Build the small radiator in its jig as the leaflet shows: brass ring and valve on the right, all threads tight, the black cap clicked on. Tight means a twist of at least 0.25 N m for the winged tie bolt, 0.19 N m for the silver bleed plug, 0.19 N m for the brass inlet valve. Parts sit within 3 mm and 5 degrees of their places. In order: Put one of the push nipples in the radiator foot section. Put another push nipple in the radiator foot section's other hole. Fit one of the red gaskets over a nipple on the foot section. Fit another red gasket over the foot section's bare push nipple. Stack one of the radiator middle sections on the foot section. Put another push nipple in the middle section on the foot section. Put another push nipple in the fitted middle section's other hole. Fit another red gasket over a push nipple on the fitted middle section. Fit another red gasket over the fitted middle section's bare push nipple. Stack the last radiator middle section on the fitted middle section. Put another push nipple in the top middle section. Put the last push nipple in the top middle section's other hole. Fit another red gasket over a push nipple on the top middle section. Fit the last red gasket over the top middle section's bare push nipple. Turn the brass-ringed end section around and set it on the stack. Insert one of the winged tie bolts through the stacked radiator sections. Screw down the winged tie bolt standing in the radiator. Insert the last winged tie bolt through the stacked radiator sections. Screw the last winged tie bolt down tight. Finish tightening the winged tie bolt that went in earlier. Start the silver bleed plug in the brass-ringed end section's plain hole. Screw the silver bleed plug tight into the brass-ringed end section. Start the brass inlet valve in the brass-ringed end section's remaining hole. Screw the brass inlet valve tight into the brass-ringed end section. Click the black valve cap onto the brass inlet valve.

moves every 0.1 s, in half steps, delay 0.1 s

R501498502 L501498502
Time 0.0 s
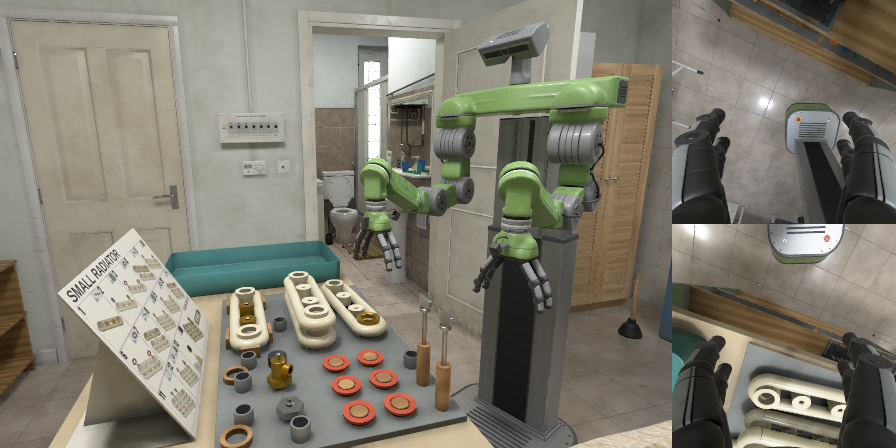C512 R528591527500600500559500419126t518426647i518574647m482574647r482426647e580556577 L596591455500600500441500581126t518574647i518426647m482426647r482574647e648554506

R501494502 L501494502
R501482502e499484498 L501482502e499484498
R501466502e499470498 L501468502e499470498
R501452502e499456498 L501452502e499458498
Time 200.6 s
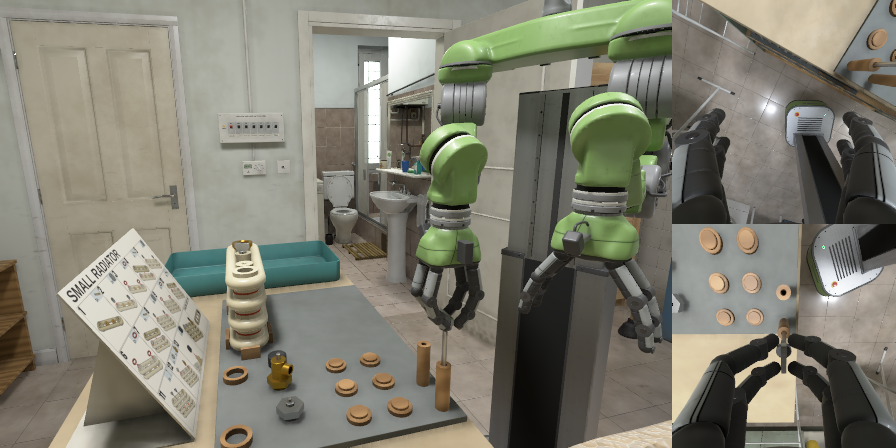C512 R541573393500600500596500526006t519489647i518511647m482510647r482489647e567517466 L583565373500600500437500578126t518574647i518426647m482426647r482574647e632529427

Rt500505500i500494500m500497500r500504500
R500494503t500505498i500491496m500491496r500509496
R501468502t500514492i500479488m500478488r500522488
R501436502t500522487i500468479m500467479r500532479
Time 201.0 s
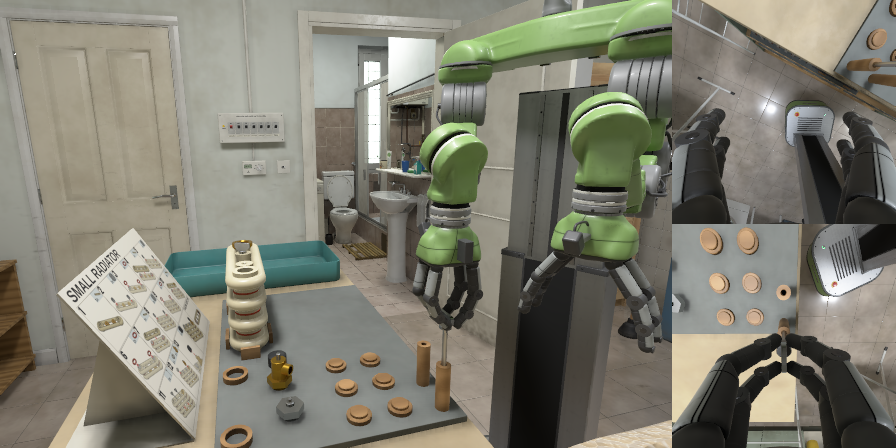C512 R541572393500600501596500526002t519491647i518509648m482509647r482491647e567517466 L583565373500600500437500578126t518574647i518426647m482426647r482574647e632529427

R502412503t500523486i500468479m500467478r500533478
R501404504r500532479
R497402507500496500500t499521487e493452490
R489410513500488500500e489460491
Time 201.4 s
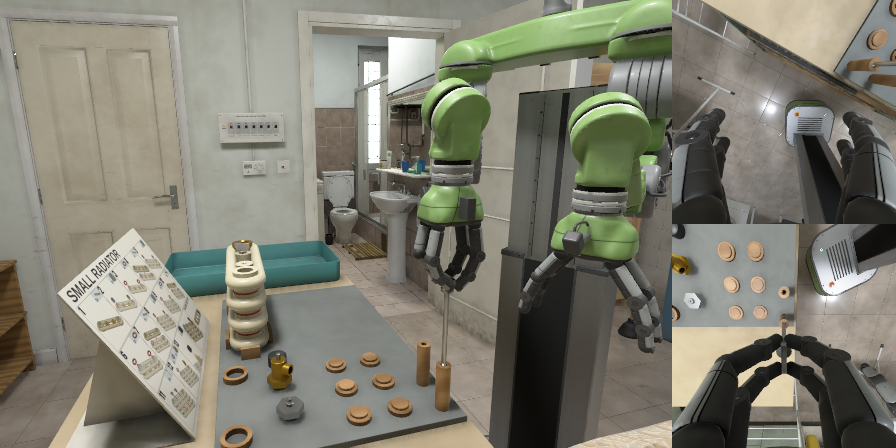C512 R541555393500600500596500527000t519492646i518508646m482508646r482492646e566509465 L583565373500600500437500578126t518574647i518426647m482426647r482574647e632529427

R460424531500474500500e480462507 Le499502498
R433436550500458500500e468464520 Le498504497
R416452568502448499500
R408460574502444499500e458480530
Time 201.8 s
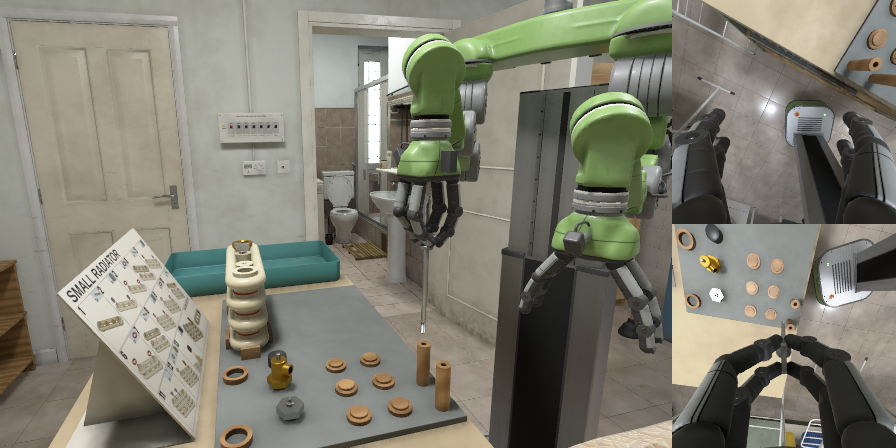C512 R532540400499600499588501547000t518492646i518508646m482508646r482492646e563501467 L583565373500600500437500578126t518574647i518426647m482426647r482574647e632529427

R404464576500440500500e455486527
R406468575500438500500e457484529 Le499502498
R406470575501436502500
R408474574501436502500e454482525
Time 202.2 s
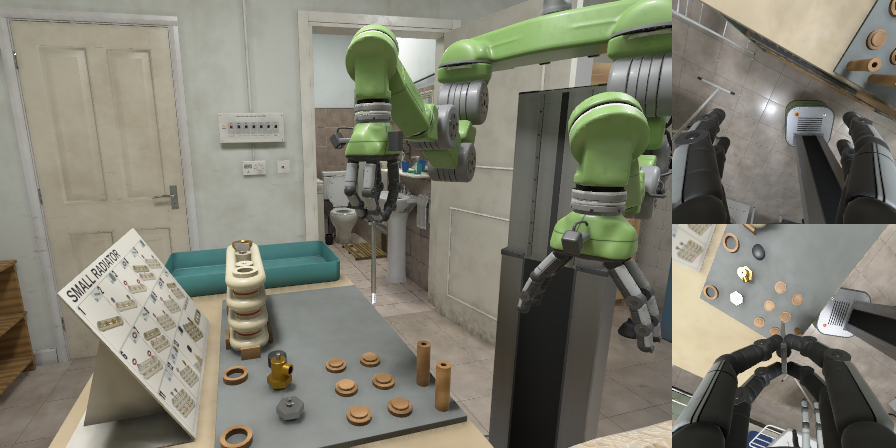C512 R509532417500600499556500583000t518492646i518508646m482508646r482492646e552496476 L583565373500600500437500577126t518574647i518426647m482426647r482574647e632529427

R406476575500434500500e452486522
R405478573500434500500e449482522 Le498502497
R404478576501434502500e446480521
R404482576501434502500
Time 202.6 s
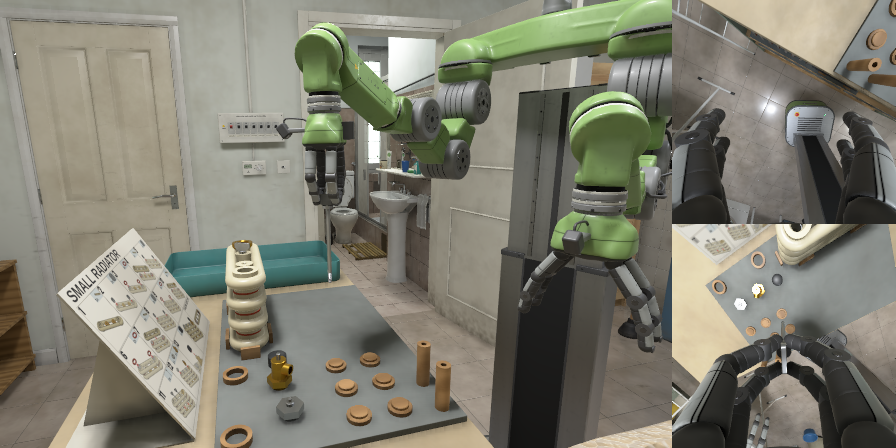C512 R489528431501600500512500599000t518492646i518508646m482508646r482492646e542492481 L583565373500600500437500578126t518574647i518426647m482426647r482574647e632530427

R406484575500434503500e444484521
R406486575498436501500e441484520
R406488575498440501500e436486521
R406490575500444503500
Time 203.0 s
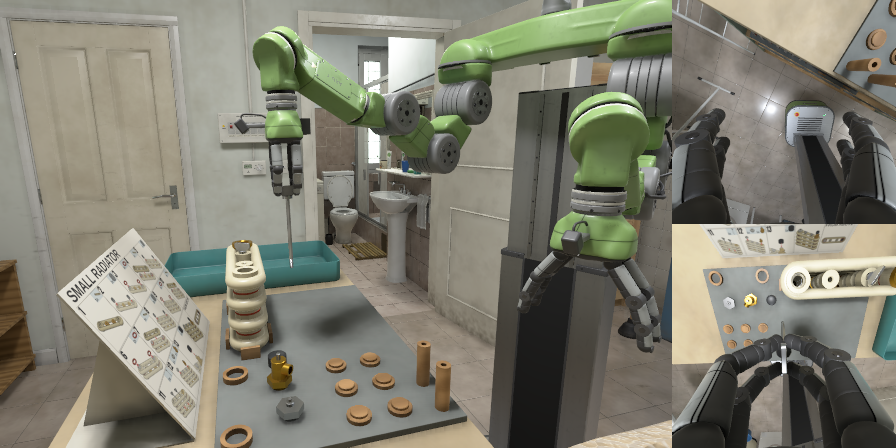C512 R468525447501600500467501594000t518492646i518508646m482508646r482492646e530488486 L583565373500600500437500578126t518574647i518426647m482426647r482574647e632529427

R406496575500448503500
R406498572500452503500
R418504564500460503500
R436508551500470503500e453494517
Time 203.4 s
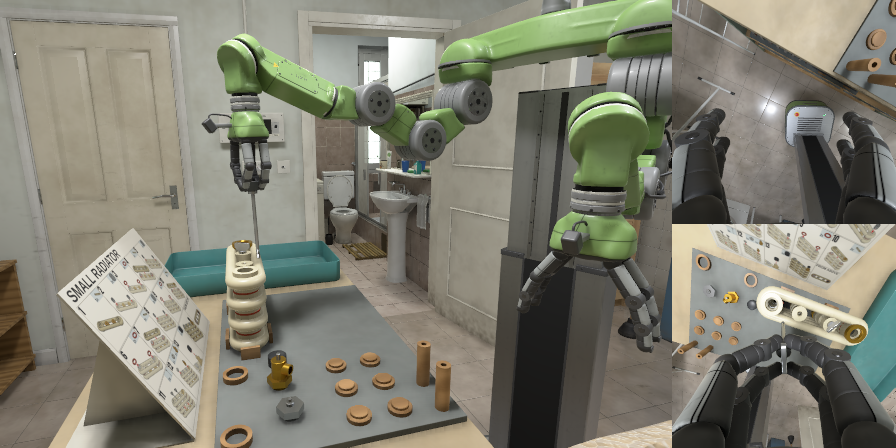C512 R451525460501600500440501580000t518492646i518508646m482508646r482492646e520483490 L583565373500600500437500578126t518574647i518426647m482426647r482574647e632530427

R467506529500484503500
R491500509
hold
hold
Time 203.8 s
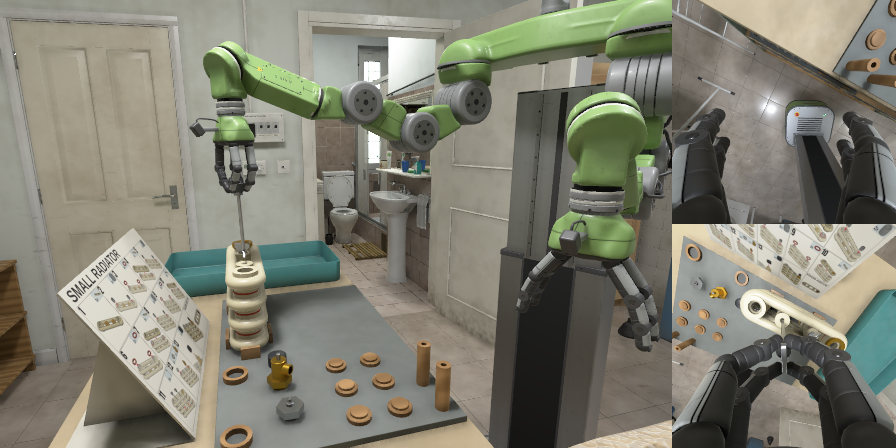C512 R444527465501600500432500573000t518492646i518508646m482508646r482492646e514482493 L583565373500600500437500578126t518574647i518426647m482426647r482574647e632529427

hold
Rt501521488
R506500501
R507498500
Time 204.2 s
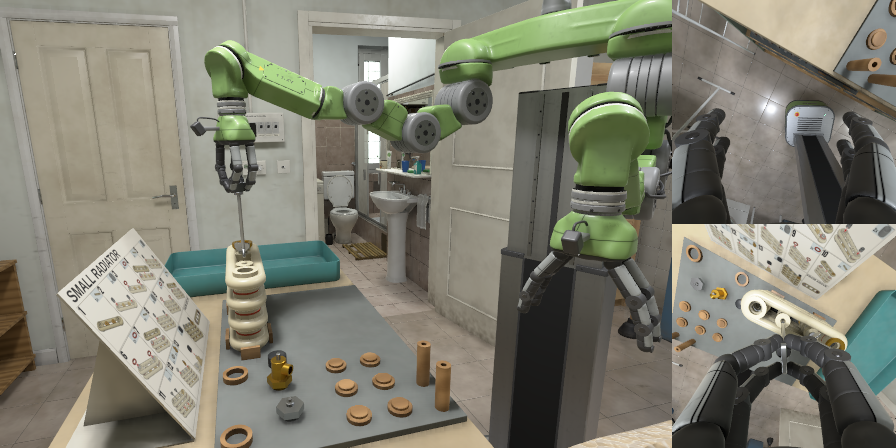C512 R444527465500600500432500574000t519492646i518508646m482508646r482492646e514483492 L583565373500600500437500578126t518574647i518426647m482426647r482574647e632529427

hold
hold
hold
hold
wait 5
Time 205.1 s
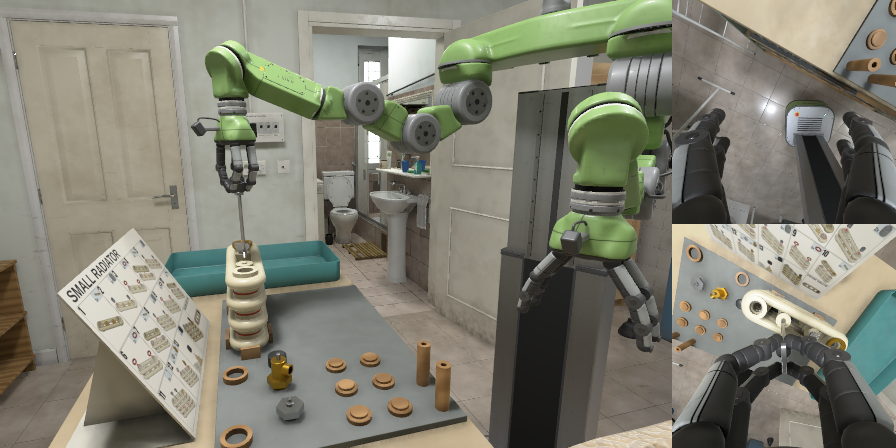C512 R444527465500600500432500574000t519492646i518508646m482508646r482492646e514483492 L583565373500600500437500578126t518574647i518426647m482426647r482574647e632529427

hold
R504508502
R502518503
R502522503
R502518503
R504520502
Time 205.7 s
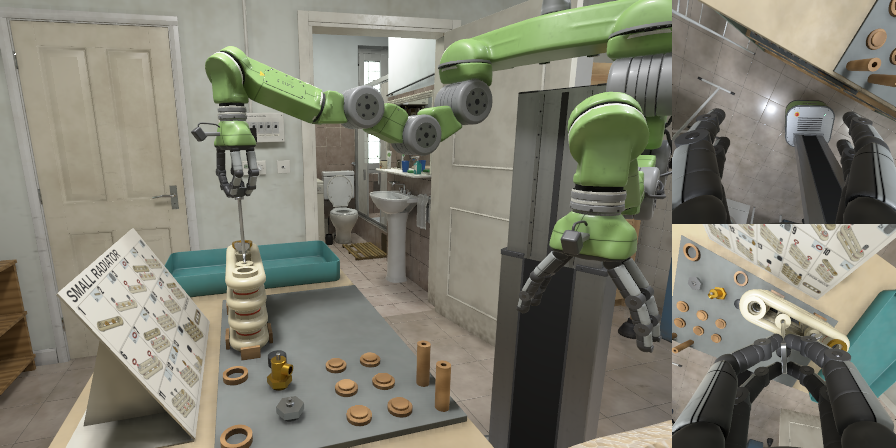C512 R444530465500600500432500574000t519492646i518508646m482508646r482492646e514486493 L583565373500600500437500578126t518574647i518426647m482426647r482574647e632529427

R506516501
R506508501
R506502501
hold
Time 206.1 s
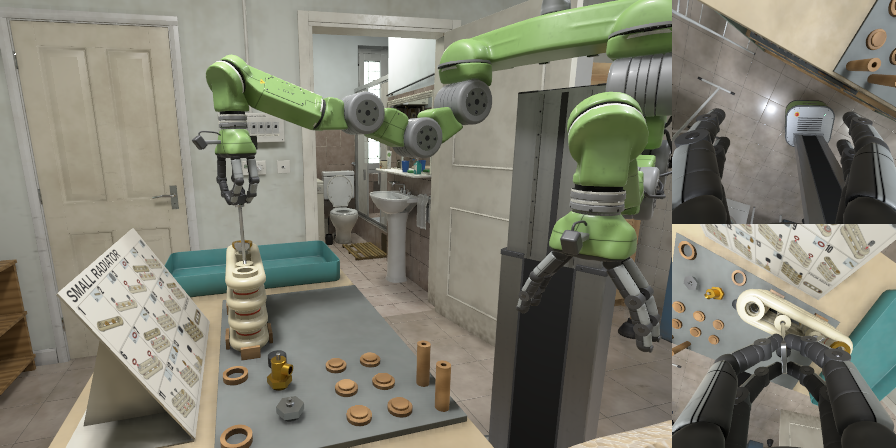C512 R444534465500600500432500574000t519492646i518508646m482508646r482492646e515488493 L583565373500600500437500578126t518574647i518426647m482426647r482574647e632529427

hold
R504522499500482500500
R506548498500466500500
R509566499500464500500e507532500
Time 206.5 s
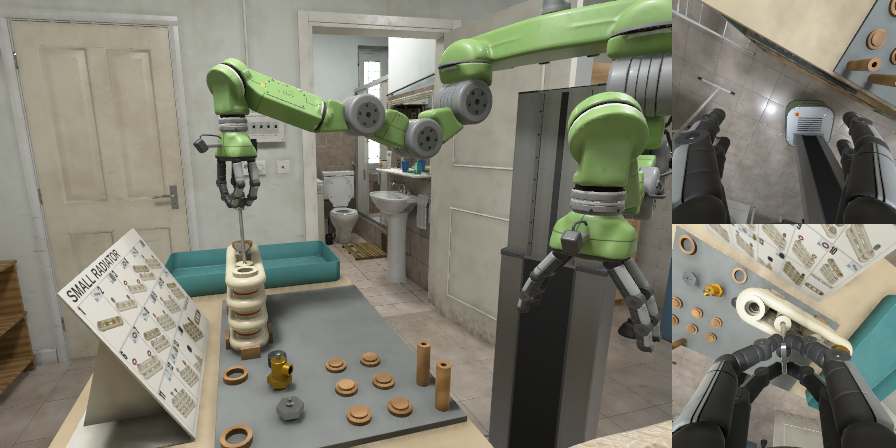C512 R445539465500600500424500565000t519492646i518508646m482508646r482492646e515491493 L583565373500600500437500578126t518574647i518426647m482426647r482574647e632530427

R506568498498470501500e508524501
R507572500498480501500
R506574501500490500500
R506570501
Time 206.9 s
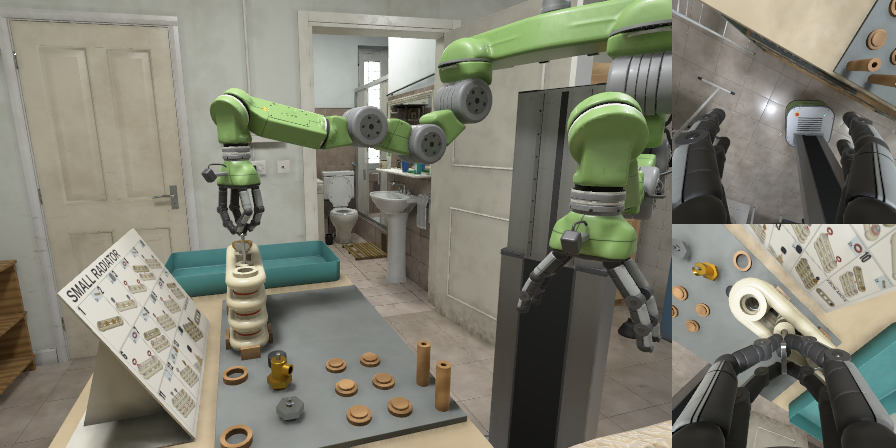C512 R445552464500600500415500553000t519492646i518508646m482508646r482492646e517496493 L583565373500600500437500577126t518574647i518426647m482426647r482574647e632529427

R504566502
R504550502
R504532502
R506512501
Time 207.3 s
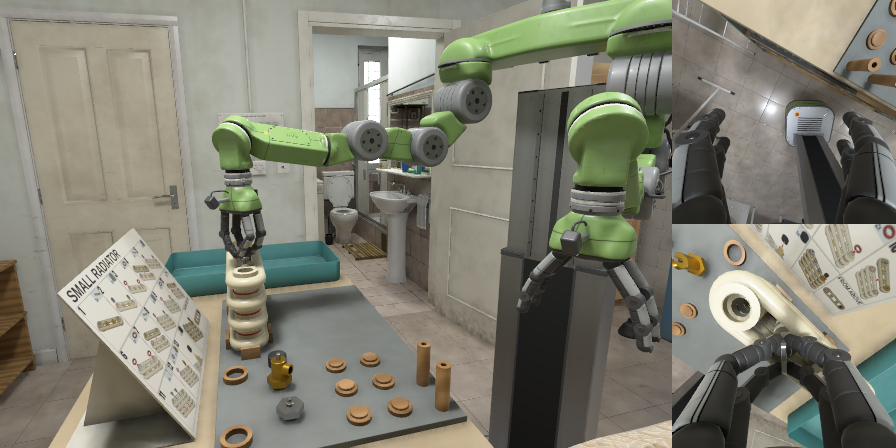C512 R445565464500600500415500552000t519492646i518508646m482508646r482492646e517505493 L583565373500600500437500578126t518574647i518426647m482426647r482574647e632529427

R506502501
Rt499520489i500468479
hold
R508502501500504500500
R508502501500524500500
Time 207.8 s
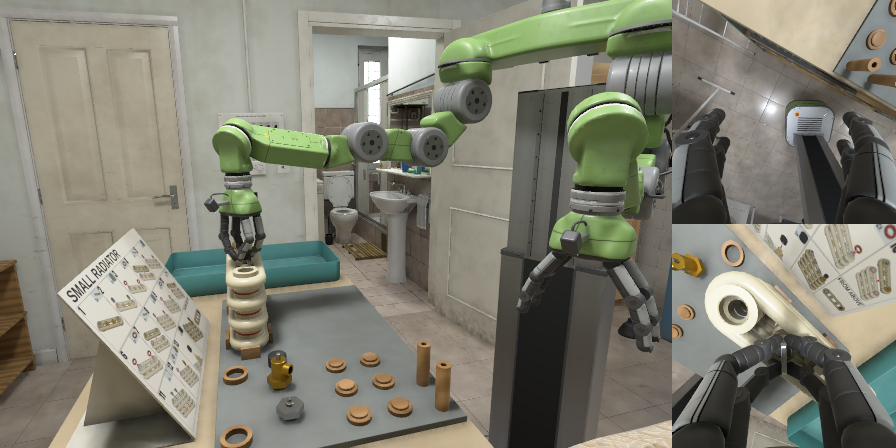C512 R445565464500600500415500553000t519492646i518508646m482508646r482492646e517505493 L583565373500600500437500578126t518574647i518426647m482426647r482574647e632529427

R508502501500552497500
R507502503500584497500
R506502501500608500500
R507502500500620500500
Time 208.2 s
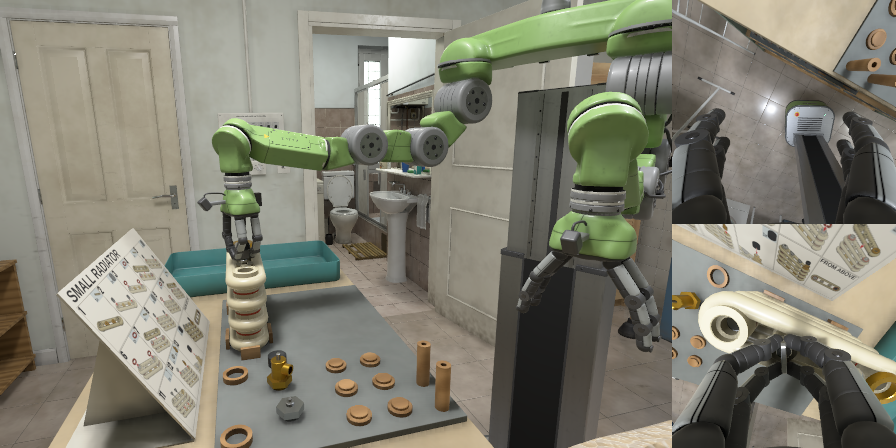C512 R444565464500600500445500583000t519492646i518507646m482508646r482492646e517506493 L583565373500600500437500578126t518574647i518426647m482426647r482574647e632529427

R508502501499624498500
R506502501499624498500
R506502501502624499500
R506500501502624499500
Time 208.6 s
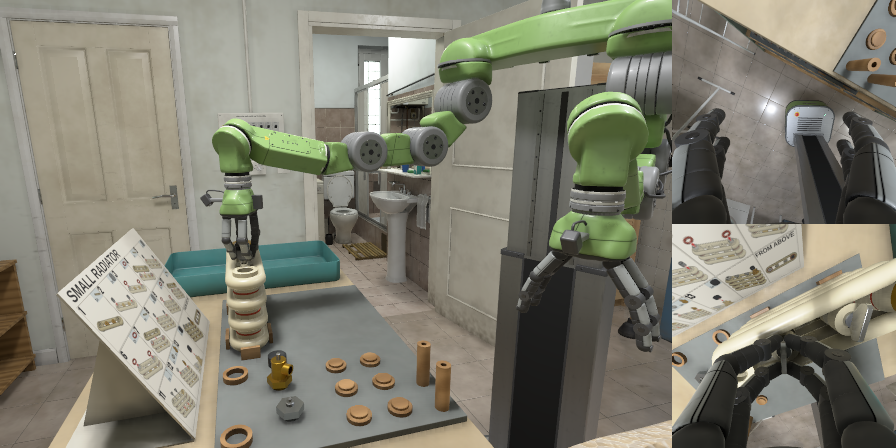C512 R444565464500600500538500592000t519492646i518507646m482508646r482492646e516511493 L583565373500600500437500578126t518574647i518426647m482426647r482574647e632529427

R506502501500624500500
R506502501500622500500
R506500501500622500500
R504502502500624500500
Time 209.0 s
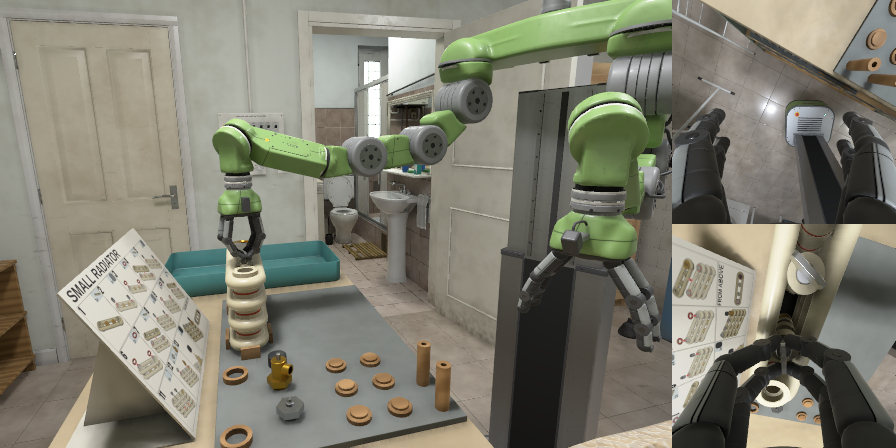C512 R444565464499600500591500540000t519492646i518507646m482508646r482492646e516513493 L583565373500600500437500578126t518574647i518426647m482426647r482574647e632529427

R504502502500624500500
R504500502499622498500
R504502502499622498500
R505502504500624500500
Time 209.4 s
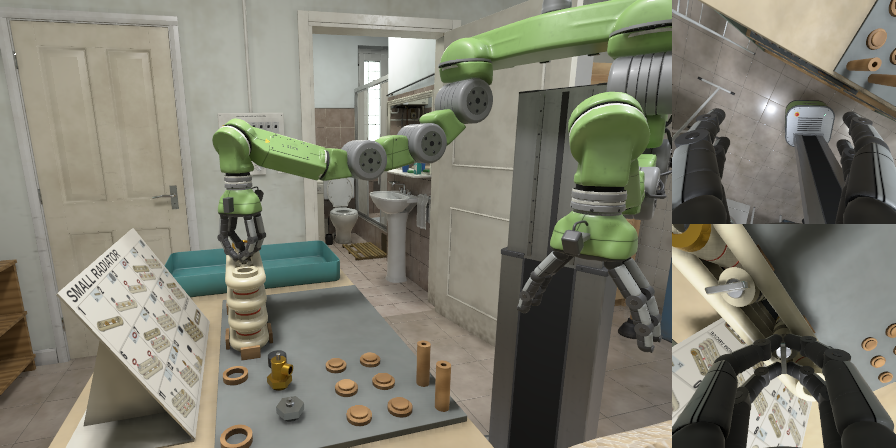C512 R445566464500600500590500456000t519492646i518507646m482508646r482492646e516515493 L583565373500600500437500577126t518574647i518426647m482426647r482574647e632529427

R505500504502622499500
R505502504500622500500
R505502504500622500500
R506500505500622500500
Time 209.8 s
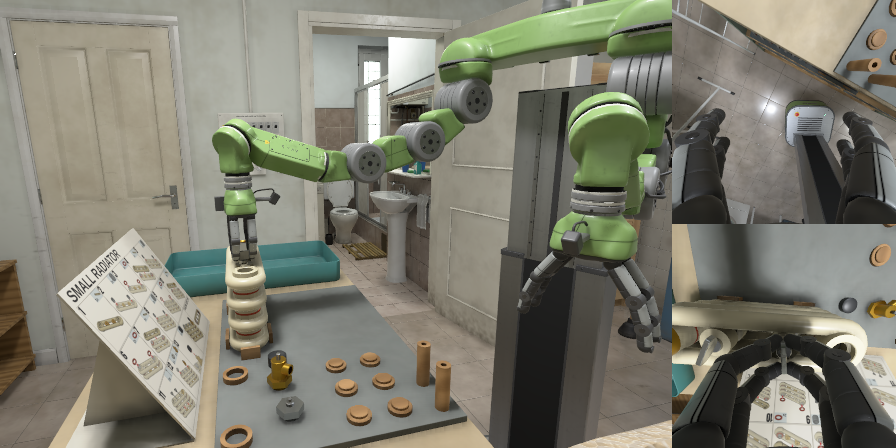C512 R445566464500600500513500401000t518492646i518507646m482508646r482492646e516517493 L583565373500600500437500577126t518574647i518426647m482426647r482574647e632529427

R506502505500622500500
R506502505500622500500
R506502505500622500500
R506502505500622500500
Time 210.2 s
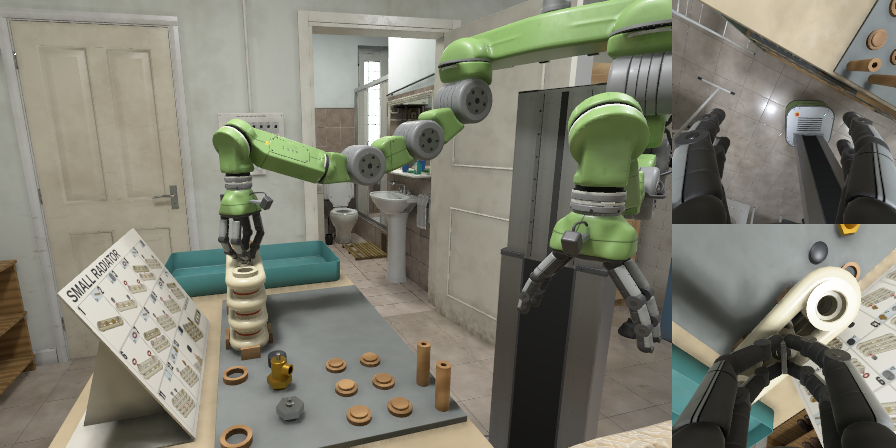C512 R445566464500600500441500419000t518492646i518507646m482508646r482493646e516518493 L583565373500600500437500577126t518574647i518426647m482426647r482574647e632529427

R508502504500622500500
R508502504499622498500
R507502503499618498500
R505502504502600499500
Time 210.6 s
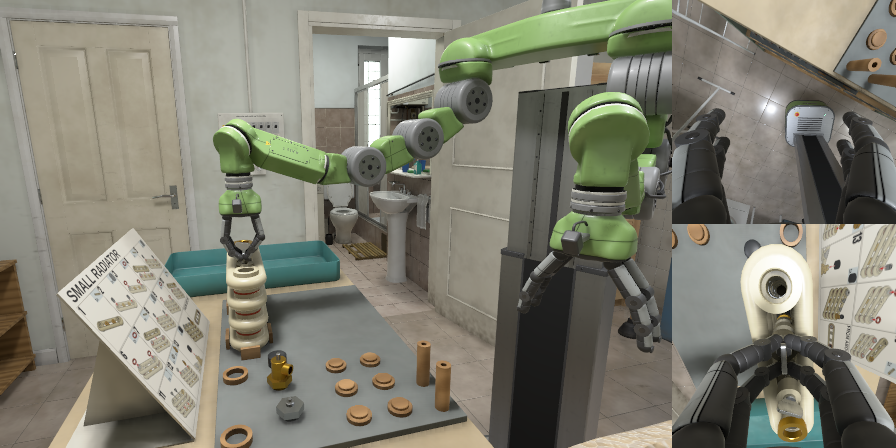C512 R445566464500600499400500493000t518492646i518507646m482508646r482493646e516519493 L583565373500600500437500578126t518574647i518426647m482426647r482574647e632529427

R507502503502574499500
R507502503500540500500
R507502503500516500500
hold
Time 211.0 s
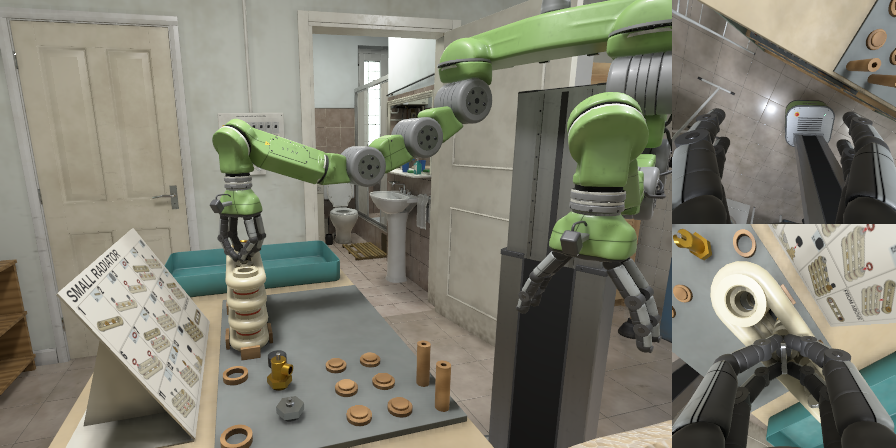C512 R445566464499600500407500537000t519492646i518507646m482508646r482493646e516519493 L583565373500600500437500578126t518574647i518426647m482426647r482574647e632529427

hold
R508500504t500516492i499475486m499474486r499524487
R508496504t500506497i500491496m500490496r500509496
R507484503t500499500i500501500m500501500r500499500
R507472503499494498500i500499500m500499500r500500499
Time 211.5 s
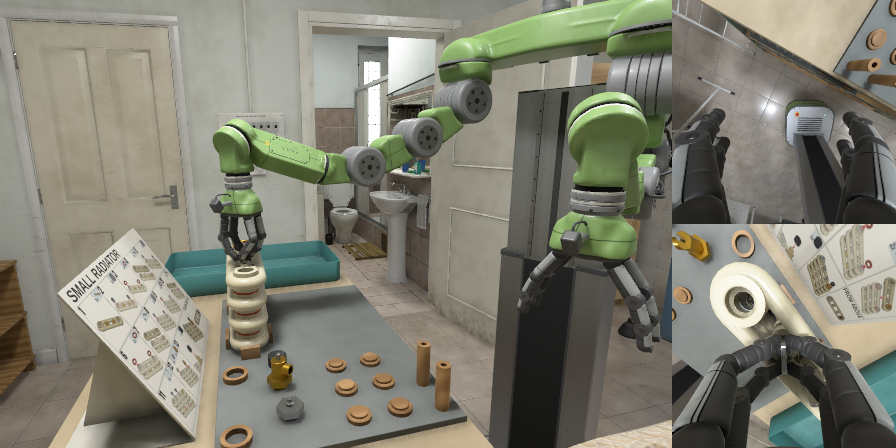C512 R445566464500600500407500538000t519491646i518508646m482509647r482492646e516519493 L583565373500600500437500578126t518574647i518426647m482426647r482574647e632529427

R504464502500474500500i500499500m500499500r500500499
R504466502500450500500i500498499m500498499
R506480501500422500500r500501500
R503492500500400500500i500501499m500501499r500499500
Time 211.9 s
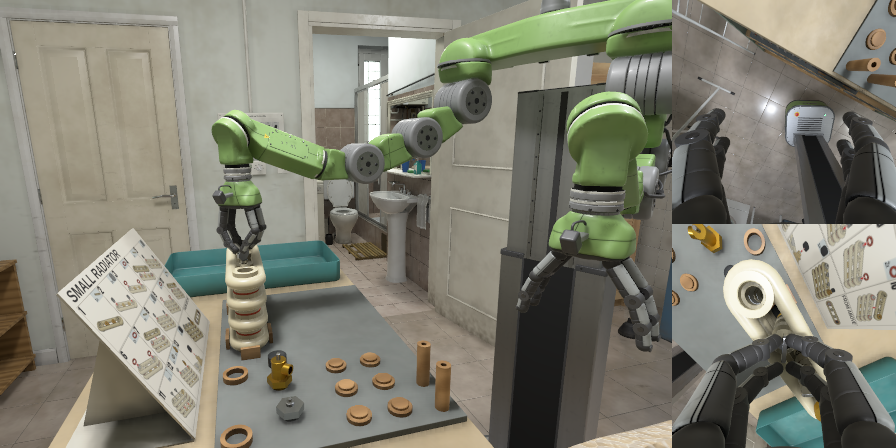C512 R445560465500600500402500521003t519491646i518509647m482509647r482491646e515517492 L583565374500600500437500578126t518574647i518426647m482426647r482574647e632529427

R503500500500388500500i500502500m500502500r500498501
R503498500500386500500t500499500
R504498502500384500500t500499501
R504498502500384500500
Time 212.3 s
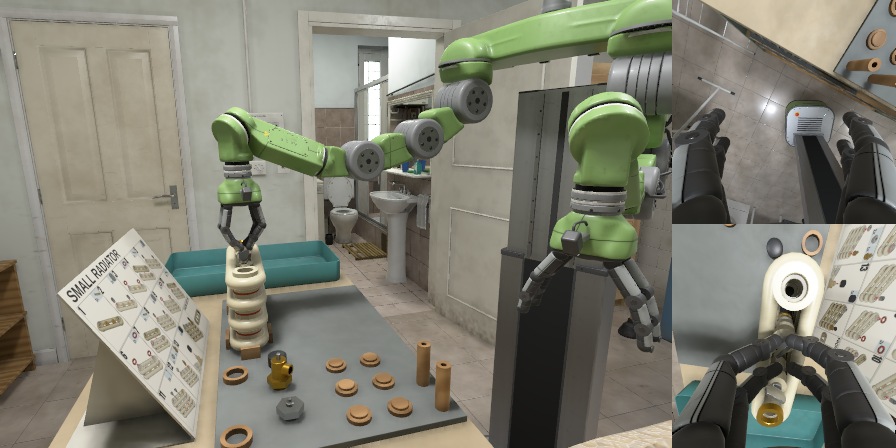C512 R445560464500600500415500448004t519490646i518510646m482510646r482490646e515516492 L583565373500600500437500578126t518574647i518426647m482426647r482574647e632529427

R504498502500386500500
R504496502500386500500
R504496502500386500500
R504498499500386500500
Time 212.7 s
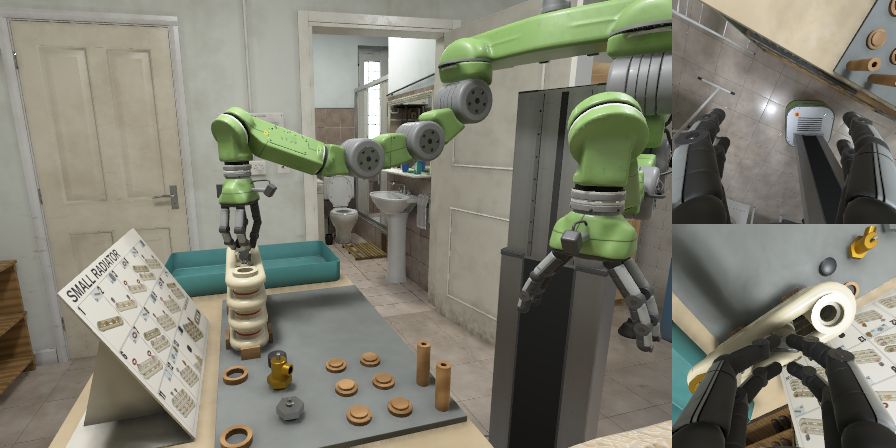C512 R445559465500600500491500400005t519490647i518510646m482510646r482490647e515514493 L583565373500600500437500578126t518574647i518426647m482426647r482574647e632529427

R504498499500386500500
R503498500500386500500
R504498502500386500500
R504498502500386500500
